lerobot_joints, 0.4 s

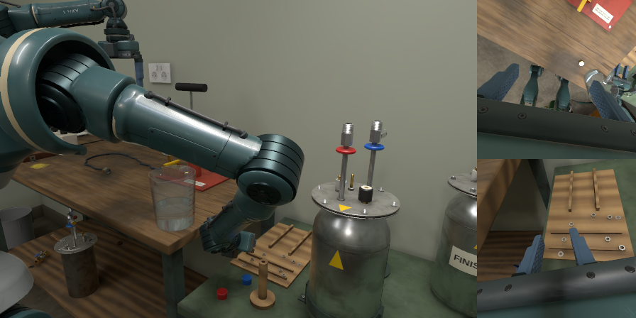R joints 27 71 -84 106 -38 -44 -60, 423 -376 756, 84 -7 -54, -7 -100 1, 40. L joints 118 12 -97 72 -63 98 -120, 484 27 1175, 0 0 -100, 0 -100 0, 110. Torso joints 415. Base. Camera -317 -609 1231, 91 31 -29, 32 -95 0
{"right_j1.pos": 26.6, "right_j2.pos": 71.1, "right_j3.pos": -84.0, "right_j4.pos": 105.6, "right_j5.pos": -37.5, "right_j6.pos": -44.3, "right_j7.pos": -60.1, "right_grip.pos": 37, "left_j1.pos": 118.4, "left_j2.pos": 12.2, "left_j3.pos": -97.0, "left_j4.pos": 72.3, "left_j5.pos": -63.3, "left_j6.pos": 97.7, "left_j7.pos": -119.7, "left_grip.pos": 100, "t1.pos": 414.6, "forward.pos": 0.0, "left.pos": 0.0, "turn_left.pos": 0.0}

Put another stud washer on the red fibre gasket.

{"right_j1.pos": 23.3, "right_j2.pos": 61.7, "right_j3.pos": -83.5, "right_j4.pos": 94.5, "right_j5.pos": -43.9, "right_j6.pos": -46.5, "right_j7.pos": -54.4, "right_grip.pos": 37, "left_j1.pos": 118.4, "left_j2.pos": 12.2, "left_j3.pos": -97.0, "left_j4.pos": 72.4, "left_j5.pos": -63.3, "left_j6.pos": 97.7, "left_j7.pos": -119.7, "left_grip.pos": 100, "t1.pos": 414.7, "forward.pos": 0.0, "left.pos": 0.0, "turn_left.pos": 0.0}
